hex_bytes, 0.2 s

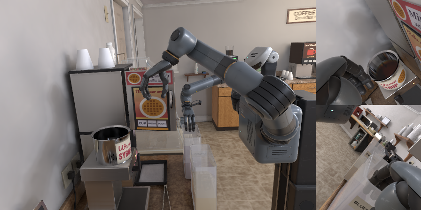R 168 503 1243, -1 96 -28, -5 -28 -96, 36, tips 17 20 124, 26 73 125, 6 73 125, -15 73 121. L -19 191 829, 0 100 0, 100 0 -5, 36, tips 17 -20 124, 26 -73 125, 6 -73 125, -15 -74 121. Camera 712, -2 27 96, 100 6 0

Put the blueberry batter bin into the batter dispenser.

8007EF8308008008009F28008008008008008008008008008008008008008008008008008009EE800800800800800800800800800800800800
